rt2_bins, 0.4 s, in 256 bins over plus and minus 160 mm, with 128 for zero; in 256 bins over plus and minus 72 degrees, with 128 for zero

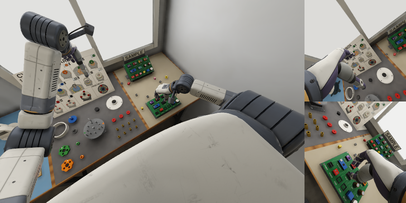R 403 -290 78, -1 -1 -100, 89 46 -1, 26, tips 15 26 124, 24 67 125, 6 67 125, -10 40 66, -21 39 59. L 609 16 336, 0 0 -100, -100 0 0, 96, tips 15 12 123, 21 -106 124, 4 -106 125, -13 -107 122, -28 -104 102. Base. Camera 107 -37 689, 44 -27 -86, -53 -85 0

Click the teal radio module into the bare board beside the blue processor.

0 176 97 127 128 128 186 185 128 128 128 128 128 128 128 128 128 128 128 128 128 128 128 128 128 128 128 128 128 0 128 128 128 128 128 128 128 128 128 128 128 128 128 128 128 128 128 128
